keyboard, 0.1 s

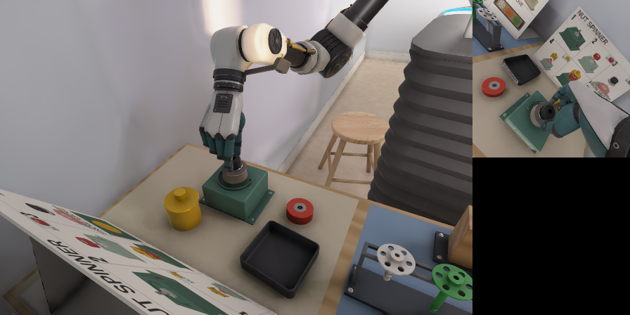R -34 368 470, 0 100 0, -28 0 -96, 23, tips 15 20 125, 16 73 125, 6 43 72, -10 41 62, -22 40 57. Base. Camera 486, -5 61 79, 100 8 0

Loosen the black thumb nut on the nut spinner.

> e11 x1 little 0 0 1
